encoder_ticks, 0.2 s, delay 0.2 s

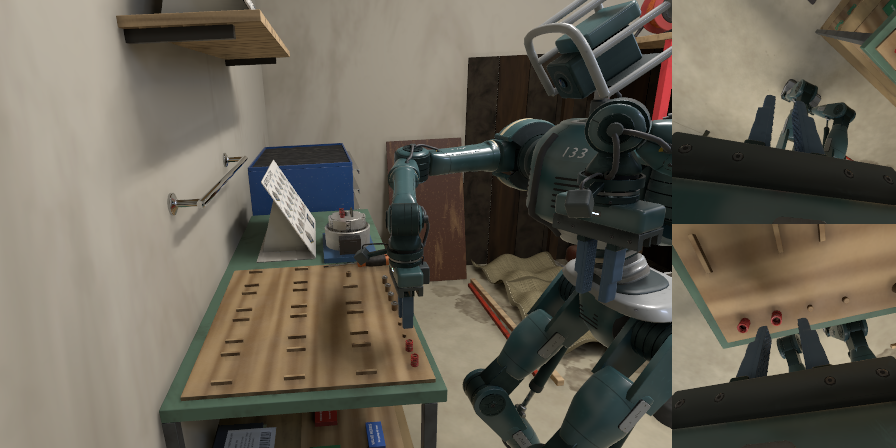R joints 90 0 -100 73 -86 81 -100, 463 67 80, -1 -1 -100, -11 -99 1, 32. L joints 97 86 -68 126 109 -113 61, 298 362 266, -1 0 -100, 30 -95 -1, 21. Torso joints 326. Base. Camera 703 823 536, -13 -94 -30, -99 16 -5
3073,2047,910,2882,1064,2969,906,32,3154,3028,1271,3484,3283,761,2747,21,326,0,0,2048

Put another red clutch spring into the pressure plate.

3059,2021,904,2853,1056,2958,904,32,3154,3029,1271,3484,3284,761,2747,21,326,0,0,2048
